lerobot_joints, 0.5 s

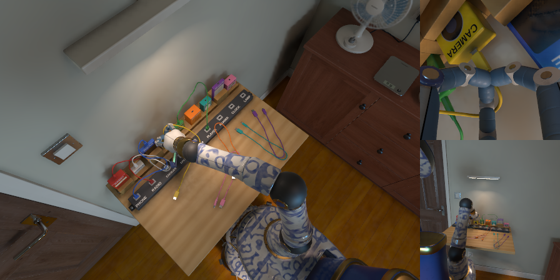R joints 8 20 19 100 134 -18 -149, 691 51 107, 75 -2 -67, 65 26 72, 0, tips 0 -7 132, 6 4 134, -10 1 135. Torso joints 395. Base. Camera 271 229 1052, 26 -29 -92, -73 -68 0
{"j1.pos": 7.8, "j2.pos": 20.3, "j3.pos": 18.5, "j4.pos": 99.6, "j5.pos": 134.0, "j6.pos": -17.6, "j7.pos": -148.8, "grip.pos": 0, "thumb_x.pos": 0.0, "thumb_y.pos": -6.6, "thumb_z.pos": 131.8, "index_x.pos": 5.8, "index_y.pos": 3.8, "index_z.pos": 133.9, "middle_x.pos": -9.6, "middle_y.pos": 0.8, "middle_z.pos": 135.0, "t1.pos": 394.5, "forward.pos": 0.0, "left.pos": 0.0, "turn_left.pos": 0.0}

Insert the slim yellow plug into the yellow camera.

{"j1.pos": 7.4, "j2.pos": 21.2, "j3.pos": 17.9, "j4.pos": 99.4, "j5.pos": 133.1, "j6.pos": -17.0, "j7.pos": -148.1, "grip.pos": 16, "thumb_x.pos": 0.0, "thumb_y.pos": 10.6, "thumb_z.pos": 116.3, "index_x.pos": -21.2, "index_y.pos": -12.3, "index_z.pos": 103.1, "middle_x.pos": 20.1, "middle_y.pos": -11.2, "middle_z.pos": 102.6, "t1.pos": 394.5, "forward.pos": 0.0, "left.pos": 0.1, "turn_left.pos": 0.0}
